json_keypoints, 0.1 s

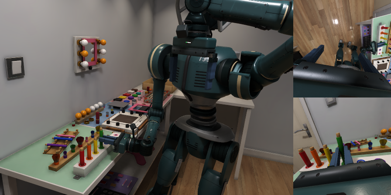R 383 -263 87, 58 -81 8, -81 -58 0, 13. L 379 173 438, 0 0 -100, 0 -100 0, 110. Base. Camera 894 517 556, -68 -68 -27, -71 70 5
{"right": {"points": [313.8, -165.8, 77.3, 397.0, -253.3, 87.0, 369.9, -272.8, 87.0]}, "left": {"points": [379.1, 173.0, 558.1, 379.2, 107.9, 438.2, 379.1, 237.9, 438.1]}, "base": [0.0, 0.0, 0.000]}

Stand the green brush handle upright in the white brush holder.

{"right": {"points": [313.8, -165.7, 73.3, 391.7, -257.1, 82.1, 375.2, -268.9, 82.1]}, "left": {"points": [379.2, 172.9, 558.0, 379.3, 107.8, 438.0, 379.2, 237.8, 438.0]}, "base": [0.0, 0.1, 0.000]}
